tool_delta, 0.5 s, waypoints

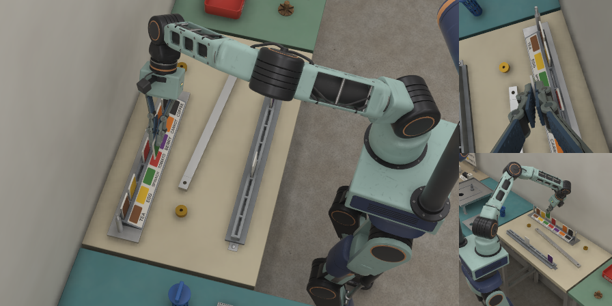R -133 1579 1004, -11 87 -48, -97 1 24, 3. Base. Camera 2585, 2 85 52, 100 -3 0

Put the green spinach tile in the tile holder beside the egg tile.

R529539518499500500497 B500500500
